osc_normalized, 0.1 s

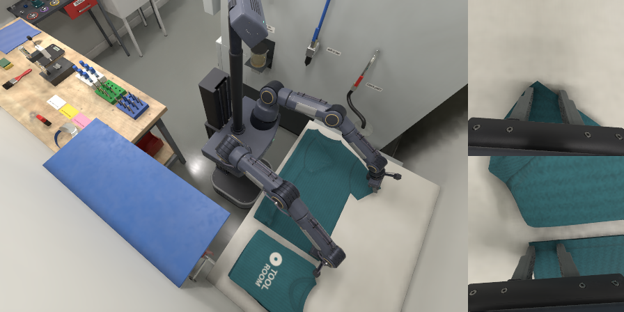R 670 -348 874, 0 0 -100, -100 0 0, 34. L 797 153 878, 50 0 -87, -1 -100 0, 40. Base. Camera 364 -553 2055, -26 33 -91, 83 56 -3

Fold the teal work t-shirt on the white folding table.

[0.000, 0.000, -0.002, 0.000, 0.000, 0.000, 0.44, 0.000, 0.000, 0.000, 0.000, 0.000, 0.000, 0.33, 0.000, 0.000, 0.000]
